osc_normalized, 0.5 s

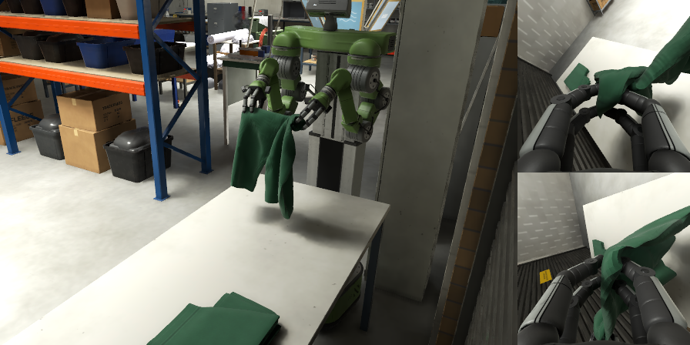R 436 -122 1226, 79 21 -58, -58 -4 -81, 0, tips 19 -4 148, 18 11 148, -18 8 148, -18 -8 148. L 433 135 1222, 79 -19 -59, -53 -70 -48, 1, tips 18 10 144, 18 -7 144, -18 -9 144, -18 6 142. Base. Camera 1730 977 1702, -71 -57 -41, -63 78 1

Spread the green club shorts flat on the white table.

[-0.102, -0.038, -0.020, 0.001, -0.001, -0.022, 1.00, 0.000, 0.000, 0.000, 0.000, 0.000, 0.000, 0.000, 0.000, 0.000, 0.000, 0.000, 0.000, -0.088, -0.031, -0.025, -0.039, 0.011, 0.012, 1.00, 0.000, 0.000, 0.000, 0.000, 0.000, 0.000, 0.000, 0.000, 0.000, 0.000, 0.000, 0.000, 0.000, 0.000, 0.000]
